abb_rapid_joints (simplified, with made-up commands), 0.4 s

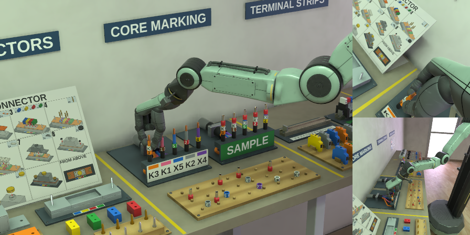R joints -25 35 58 -9 -54 18, 758 316 117, 5 6 -100, 98 19 6, 4, tips 20 41 148, 21 73 150, 9 54 76, -14 52 67. Torso joints 761. Base. Camera -477 1261 804, 71 -60 -37, -66 -76 -3
MoveAbsJ [-25.3,35.3,58.0,-8.9,-53.8,17.7], v10, fine, tool0;
g_MoveTo 3.7;
Set_thumb [20.1,40.8,148.4];
Set_index [21.1,73.2,150.4];
Set_middle [8.6,54.0,75.7];
Set_ring [-14.2,52.2,67.4];
Set_torso [761.1];
Set_base [0.0,0.0,0.0];

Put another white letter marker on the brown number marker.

MoveAbsJ [-24.4,31.9,71.7,-7.3,-63.9,15.0], v150, fine, tool0;
g_MoveTo 11.8;
Set_thumb [20.1,34.8,148.4];
Set_index [20.1,78.2,150.4];
Set_middle [8.6,52.9,82.0];
Set_ring [-14.2,50.7,74.4];
